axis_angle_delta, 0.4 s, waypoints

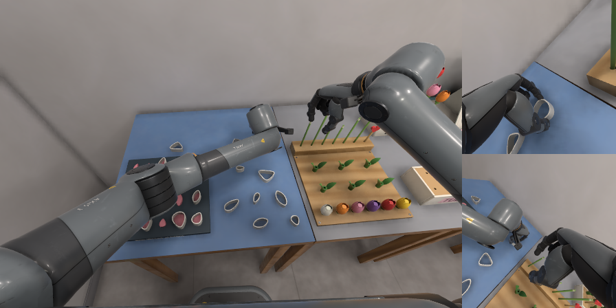R 517 -251 242, -1 1 -100, 96 28 -1, 20, tips 16 21 123, 26 71 125, 6 44 75, -13 40 66. L 657 -136 28, 0 0 -100, -98 18 0, 24, tips 16 -18 123, 26 -73 125, 6 -44 72, -13 -40 63. Base. Head -2 52. Camera 125 -3 618, 61 -2 -79, -3 -100 0

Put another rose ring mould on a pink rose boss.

right position: 0.0 0.1 -0.8; rotation: -0.28 0.17 -0.94 3.1; gripper: 2.0; thumb: 0.0 0.0 0.0; index: 0.0 0.0 0.0; middle: 0.0 0.0 0.0; ring: 0.0 0.0 0.0
left position: -1.0 1.3 3.0; rotation: -0.02 -0.02 -1.00 3.0; gripper: 0.9; thumb: 0.1 -0.7 -0.1; index: 0.0 0.6 -0.1; middle: 0.0 0.0 -0.4; ring: 0.0 0.0 -0.4
head: -0.2 -0.1
